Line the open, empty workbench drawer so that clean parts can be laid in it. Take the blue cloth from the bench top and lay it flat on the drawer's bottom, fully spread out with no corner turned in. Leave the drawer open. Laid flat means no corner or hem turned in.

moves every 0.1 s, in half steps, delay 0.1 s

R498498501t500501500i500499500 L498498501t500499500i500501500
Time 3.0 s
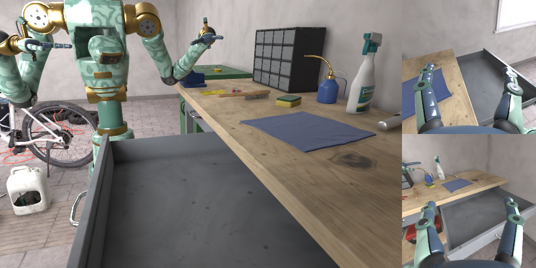C521 R406506422598507481480503402083t500451596i500549597e344548470 L504503474496510401402518506083t500550596i500451597e465540540

R509506506494498502500t500509500i500488500 L507504495503496501500t500490500i500512500
R526516509486496505500t500512500 L517512486506492501500t500488500
R544524514479496508500t500511500i500489500 L528520478509488503500t500489500i500511500
R557532519471494511500t500502500i500497500 L539528468512484504500t500492499i500510499
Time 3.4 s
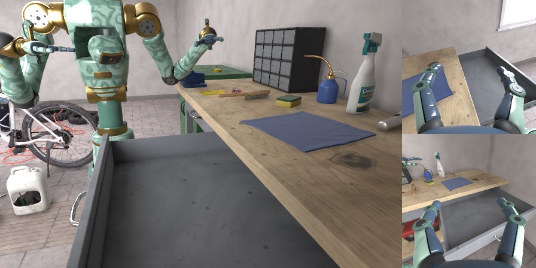C521 R410509423598508482482496402068t500460597i500538597e345548471 L507505471500513401402518503068t500540597i500461597e466540540

R564538522468492513500t500506501i500490501 L544532465513480505500t500494500i500511500
R565540520468492513500t500499500i500499500 L544532465515480507500t500495500i500511500
R565540523466490511500t500501499i500500499 L543532463515480507500t500495500i500511500
R565540523466490511500t500499499i500500499e533510509 L543534463513480505500t500494500i500505500
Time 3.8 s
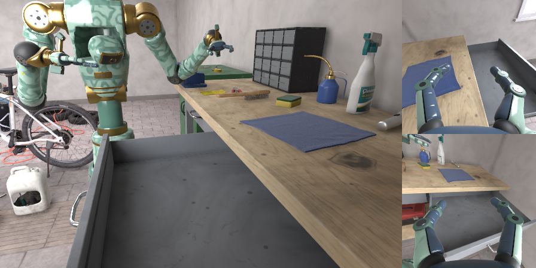C521 R425518428598513485490470405058t500464597i500533598e351550472 L517512463513524404401513490049t500532597i500472597e472539539

R564542522466490511500t500505500i500491499e533508506 L542534466513480505500t500493500i500505500
R564540522466490511500t500503500i500497500e530506501 L542534466515480507500t500492500
R564540522466488511500t500501500i500503500e529504497 L539534465514480510500t500501500i500506499
R563542520466488511500t500498500 L539534465513482508500t500495499i500513497
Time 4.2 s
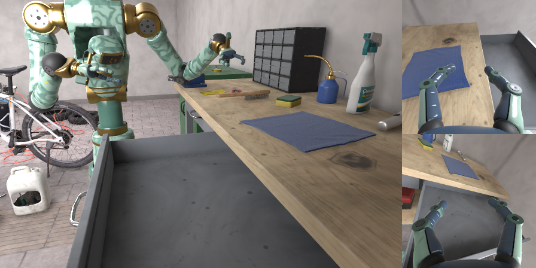C521 R440527432598519489501446416052t500466597i500529597e358552474 L527521455526535410403510476035t500524597i500478597e479538535

R563542520467488508500 L540534467513482508500t500497499i500504499
R562542523467488508500 L538536467514480510500t500491498i500507498
R562542523467488508500 L536536468514480510500t500499500i500493501
R561542521467486508500 L536536468514482510500t500501501
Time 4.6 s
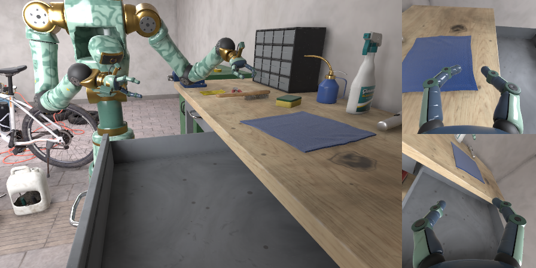C521 R455537437597524492513427433060t500464597i500535597e364553472 L537529447535547419407506463022t500519595i500486595e486538527

R563544520467486508500 L537538469514482510500i500493502
R563544520467486508500 L536540470512482511500
R563544520467486508500 L533540470512484511500
R562546523467486508500 L531540471512484511500
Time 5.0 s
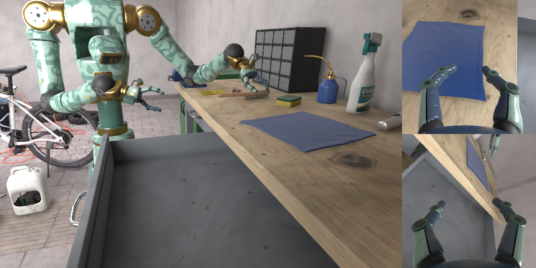C521 R469547441596529496524414456060t500464597i500535597e372552468 L545539440541558429413503452032t500522596i500479597e491537518

R562548523469484507500 L532542473512484511500
R563548520469484507500 L531544474514486513500
R559546518470484506500 L525544476514486513500
R554544518472486505500 L522544480512488511500
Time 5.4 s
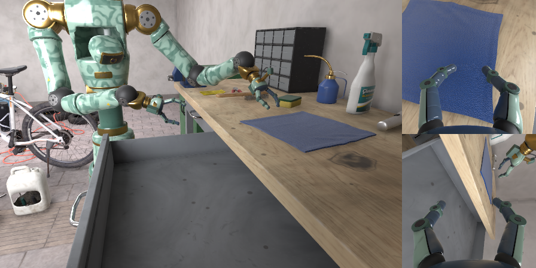C521 R484559445594534500534408481060t500464597i500535597e381550464 L553549433543568441419501442032t500522596i500479597e495536508

R543540516476488504500 L516538484511492509500
R534530513482490503500 L510530490508494509500
R518518509490494502500 L504518495505496507500
R505506504
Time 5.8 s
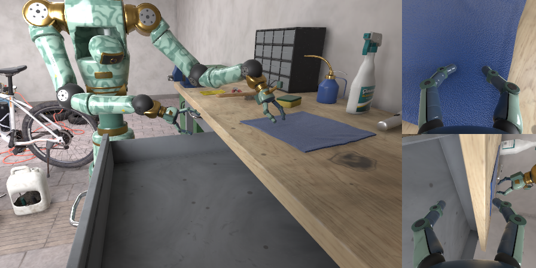C521 R493567448593537502537407500060t500464597i500535597e391546460 L557558430541576449422500437032t500522596i500479597e497534499

hold
hold
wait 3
R495496503 L495496503
hold
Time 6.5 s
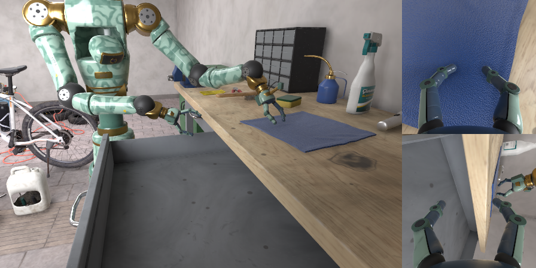C521 R494567448593538502538407500060t500464597i500535597e392545460 L556558430541576450422500437032t500522596i500479597e497534498

L497496502
hold
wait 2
L497502502
L497508502
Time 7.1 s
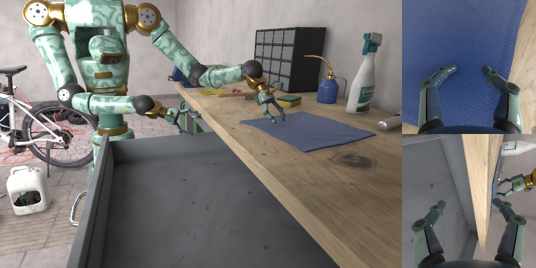C521 R493567448593538502538407500060t500464597i500535597e392546460 L556558430541576450422500437032t500522596i500479597e497534499

L498510501
L498508501
L497508502
L497508502
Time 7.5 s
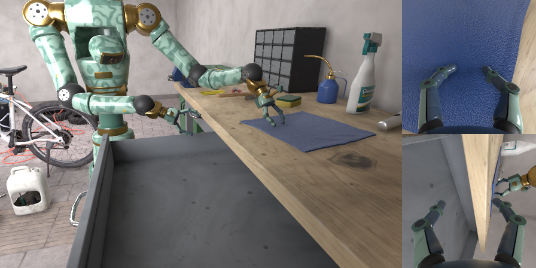C521 R493567448593538502538407500060t500464597i500535597e392546460 L556561430541576450422500437032t500522596i500479597e497535499

L498508501
L497508499
L496512501
L498498501
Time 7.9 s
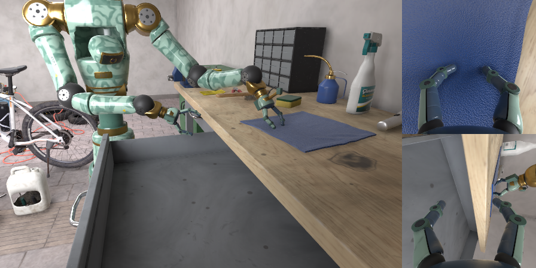C521 R493567448593538502538407500060t500464597i500535597e392546460 L556562430541576449422500437032t500522596i500478597e496535498

hold
hold
hold
hold
hold
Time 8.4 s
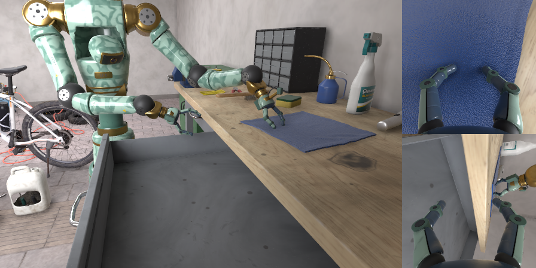C521 R493567448593538502538407500060t500464597i500535597e392546460 L556562430541576449422500437032t500522596i500479597e496535498

L490498502
L470500506
L449500511
L436500513
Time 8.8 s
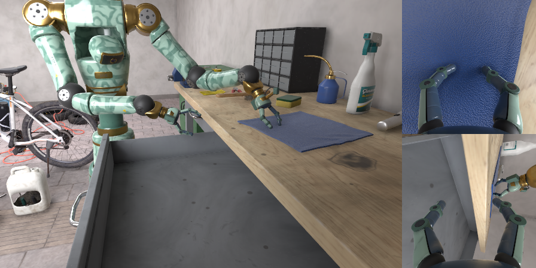C521 R494567448593538502538407500060t500464597i500535597e392546460 L553562431541576449422500437032t500521596i500478597e495536500

L431500513500502500500
L429500513i500501499
L427502514
L427502514
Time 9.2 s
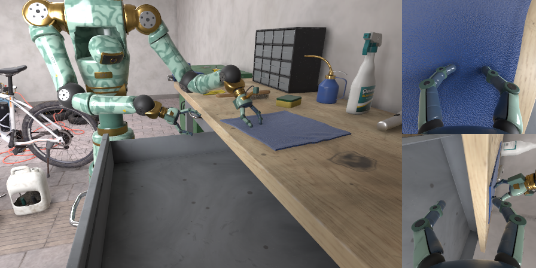C521 R493567448593538502538407500060t500464597i500535597e392546460 L538562433541576449422500438032t500521596i500478597e488542506

L431500513t500501500
L442500511i500501500
L457500508500502500500
L476500504t500502500
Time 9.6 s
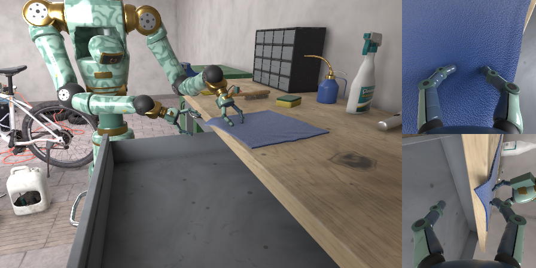C521 R493567448593538502538407500060t500464597i500535597e392546460 L525562436541576449422500438032t500521596i500478596e480546511

Li500501501
hold
hold
hold
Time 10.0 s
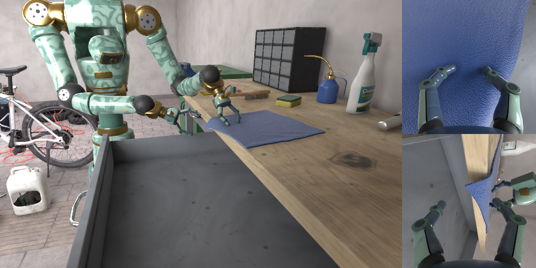C521 R493567448593538502538407500060t500464597i500535597e392546460 L523562436540576449421500438032t500522596i500478597e479546512

L505482511500498500500t500501501
L513466518
Re498492480 L509472513
Re497484461 L501488504t500499500
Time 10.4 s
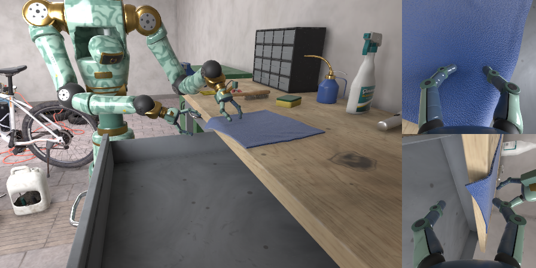C521 R494567448593538502538407500060t500464597i500535597e392546460 L525558438541576449422500438033t500523597i500479597e480546513

Re498480455
Re500480458 Li500499500
Re502480464
R501498502 L514484520500498500500
